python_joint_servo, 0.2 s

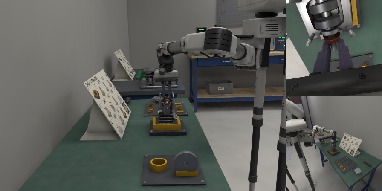R joints -60 105 88 128 78 81 23, 615 -35 977, 1 0 -100, 100 -2 1, 15. Torso joints 668. Base. Camera 666 1247 1290, 5 -97 -23, -100 -4 -4
arm.servo_j([-1.047, 1.838, 1.543, 2.238, 1.353, 1.421, 0.408])
arm.gripper.move(0.015)
torso.move(0.668)
base.move(0.000, 0.000, 0.000)

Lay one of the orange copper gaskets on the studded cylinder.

arm.servo_j([-1.066, 1.836, 1.544, 2.241, 1.356, 1.421, 0.423])
